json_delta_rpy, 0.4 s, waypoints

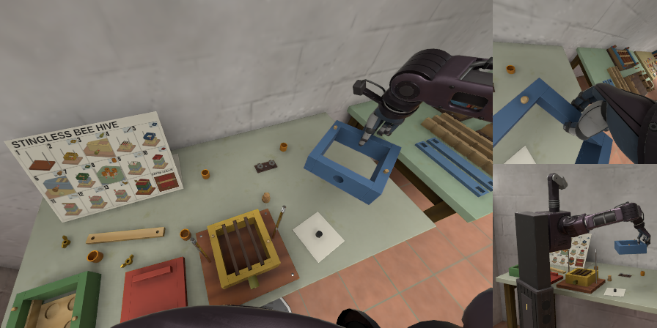R 501 -273 285, -21 15 -97, 80 -55 -26, 16, tips 13 25 104, 20 54 105, 5 54 104, -9 35 48, -18 35 43. Base. Camera 125 3 643, 60 5 -80, 8 -100 0

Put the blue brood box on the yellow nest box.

{"arm": {"position": {"x": -41.4, "y": 79.6, "z": 28.2}, "rotation": {"roll": 0.3, "pitch": 0.6, "yaw": 16.1}, "grip": 0.02, "thumb": {"thumb_x": 2.9, "thumb_y": 22.5, "thumb_z": -8.3}, "index": {"index_x": -2.0, "index_y": -11.9, "index_z": -3.7}, "middle": {"middle_x": -0.9, "middle_y": -9.9, "middle_z": -4.2}, "ring": {"ring_x": -0.2, "ring_y": 0.2, "ring_z": -0.1}, "little": {"little_x": 0.2, "little_y": 0.5, "little_z": -0.1}}, "base": {"forward": -0.1, "left": 0.1, "turn_left": 0.0}}
